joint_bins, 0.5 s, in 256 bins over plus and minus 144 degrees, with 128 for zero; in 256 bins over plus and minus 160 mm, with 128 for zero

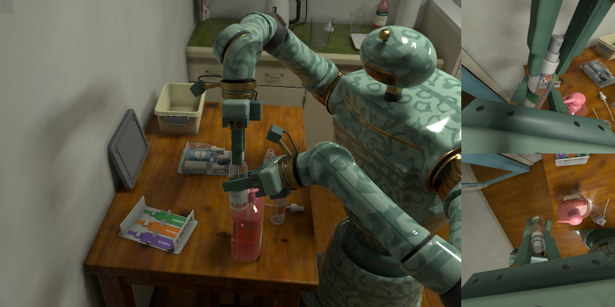R joints 151 5 -110 61 -70 98 56, 577 27 1117, 12 30 -95, -54 -78 -31, 24. L joints 113 42 -72 116 -125 63 0, 590 37 1060, 59 -64 -49, -81 -53 -26, 36. Torso joints 165. Base. Camera 884 604 1618, -36 -71 -60, -90 44 1

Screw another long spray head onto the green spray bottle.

130 127 124 128 133 126 179 47 128 128 128 128 128 128 128 74 128 128 128 128
